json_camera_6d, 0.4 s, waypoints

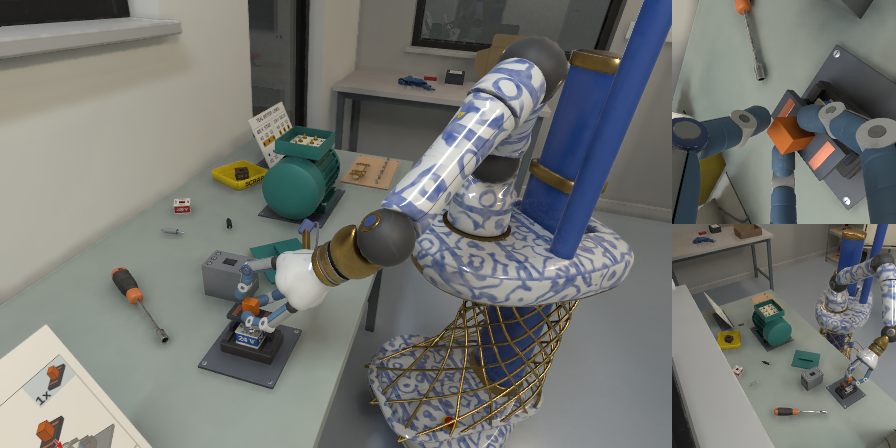R -131 123 645, -78 42 47, 57 79 23, 24, tips 0 -20 146, 17 10 146, -18 10 146. Base. Camera 536, 6 -86 -50
{"arm": {"position": [-0.131, 0.123, 0.645], "rotation": [0.278, -0.443, 0.852, 0.566, 0.793, 0.227], "gripper": 0.024, "thumb": [0.000, -0.020, 0.146], "index": [0.017, 0.010, 0.146], "middle": [-0.018, 0.010, 0.146]}, "base": [0.000, 0.000, 0.000]}

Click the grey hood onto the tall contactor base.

{"arm": {"position": [-0.132, 0.084, 0.633], "rotation": [0.269, -0.444, 0.855, 0.568, 0.790, 0.232], "gripper": 0.067, "thumb": [0.000, -0.044, 0.146], "index": [0.038, 0.022, 0.146], "middle": [-0.038, 0.022, 0.146]}, "base": [0.000, 0.000, 0.000]}
